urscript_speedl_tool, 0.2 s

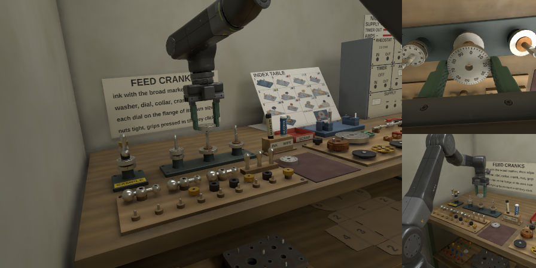R 4 142 743, 0 100 0, 93 0 37, 57. Camera 1129, -2 22 97, 100 8 0

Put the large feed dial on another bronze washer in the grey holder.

speedl(in_tool([0.000, -0.004, 0.080, 0.00, 0.00, 0.00]), a=5)
rq_move(144)
